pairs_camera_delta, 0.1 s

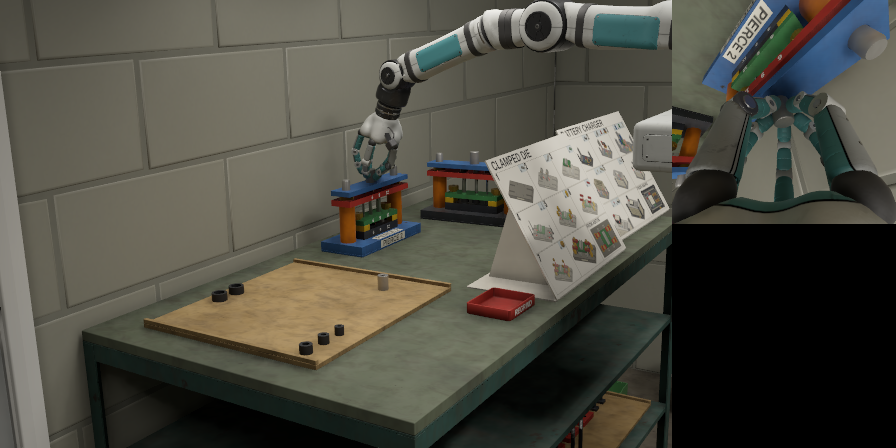R 85 -131 2078, -23 85 47, -68 -49 54, 23, tips 0 -20 148, 17 -6 147, 11 15 148, -12 17 148, -19 -6 148. Base. Camera 544, -4 -97 -23

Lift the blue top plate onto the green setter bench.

position x=-1 y=+1 z=+0 grip=-16 thumb thumb_x=+0 thumb_y=+13 thumb_z=-9 index index_x=-14 index_y=+5 index_z=-11 middle middle_x=-10 middle_y=-14 middle_z=-12 ring ring_x=+11 ring_y=-16 ring_z=-13 little little_x=+18 little_y=+6 little_z=-13 | base forward=+0 left=+0 turn_left=+0.0
